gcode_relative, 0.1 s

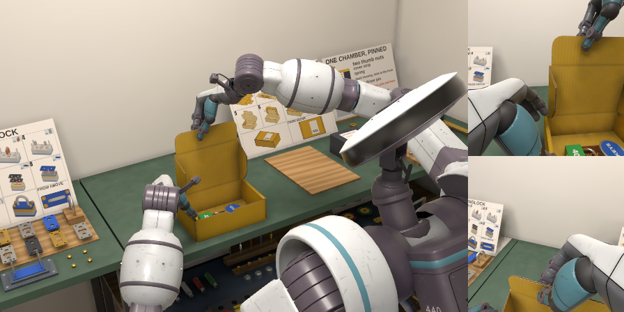R 867 77 1151, 2 43 -90, 100 -3 0, 0, tips 22 46 153, 31 63 154, 6 64 154. L 784 182 989, 29 -54 -79, -96 -14 -26, 76, tips 22 -10 153, 30 -106 154, 6 -106 155. Base. Camera -561 690 1849, 80 -40 -45, -47 -88 -5

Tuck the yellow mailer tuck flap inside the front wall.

T2 G91 G1 X-0.1 Y-0.3 Z-4.5 A0.0 B0.0 C0.0 S76.0
